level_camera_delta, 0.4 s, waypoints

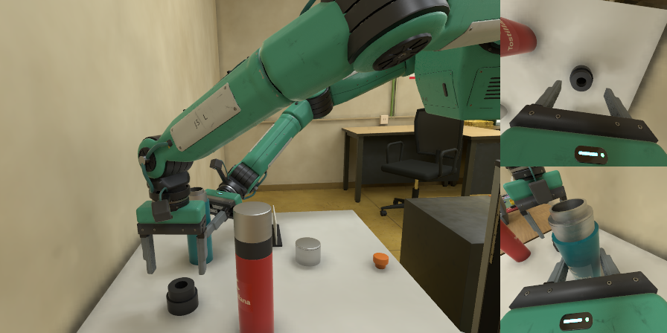R -137 305 676, -52 34 -79, -84 0 55, 57. L -147 305 514, -1 100 0, -100 -1 7, 85. Camera 388, -1 23 97, 100 4 0

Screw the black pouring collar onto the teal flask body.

R500501500500500500483 L503518500500500500500
